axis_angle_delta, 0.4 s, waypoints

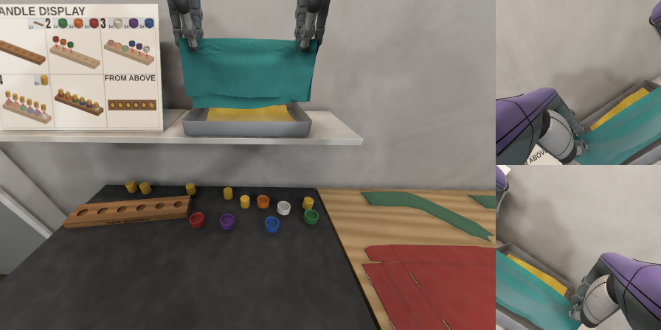R 533 -95 550, 22 0 -98, 98 -1 22, 0, tips 14 33 124, 20 47 125, 4 50 125, -13 47 122. L 536 94 549, 22 -1 -98, -98 1 -22, 0, tips 15 -35 123, 21 -49 125, 4 -50 124, -13 -47 121. Base. Head 0 35. Camera 172 0 536, 82 0 -57, 0 -100 0

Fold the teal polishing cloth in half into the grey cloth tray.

right position: 2.7 0.0 -1.2; rotation: 0.03 0.98 0.22 2.0; thumb: 0.1 1.3 -0.4; index: -0.1 -0.7 -0.3; middle: 0.1 -0.3 -0.2; ring: 0.0 0.0 0.0
left position: 2.7 0.1 -1.4; rotation: 0.14 0.97 0.21 2.5; thumb: 0.1 -0.8 -0.3; index: 0.0 0.7 -0.3; middle: 0.0 0.1 0.0; ring: 0.0 0.0 0.0
base: 0.0 0.0 0.0
